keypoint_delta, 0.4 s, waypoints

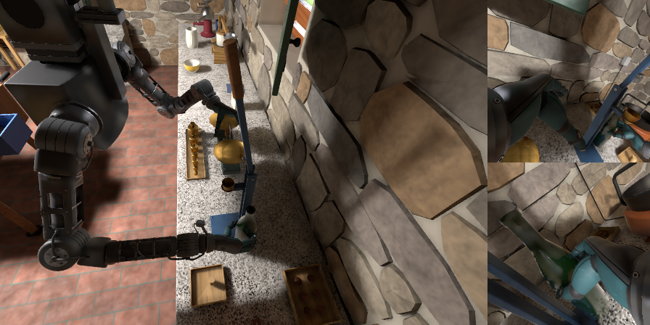R 72 802 360, 57 35 75, 79 1 -61, 68, tips 15 7 124, 20 90 126, 3 90 125, -13 90 122. L -4 602 677, 13 61 -78, -99 14 -6, 96, tips 15 12 123, 21 -106 124, 4 -106 125, -13 -107 122. Base. Camera 962, 6 75 66, 100 -8 0

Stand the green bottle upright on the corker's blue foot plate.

R500497498512500492489499509t506546489i500474498m501485498r501494500 L500500499501500500501499501 B421492500
